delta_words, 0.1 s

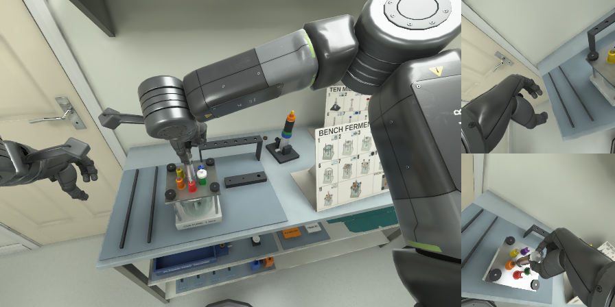R -110 329 342, 0 100 0, -4 0 100, 10, tips 15 30 124, 15 65 125, 7 45 63, -10 43 56, -22 42 50. L -335 349 260, 0 100 0, 30 1 -95, 40, tips 15 -19 124, 24 -74 126, 6 -74 125, -10 -40 66, -21 -39 59. Base. Head -13 41. Camera 1405, 1 68 73, 100 -1 0

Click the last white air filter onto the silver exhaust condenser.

R right 0 close 10t501511496i502490497r500500500l500500500 L right 0 close 1t500500500i500500500m500500500r500500500l500500500 B500500500 E501500
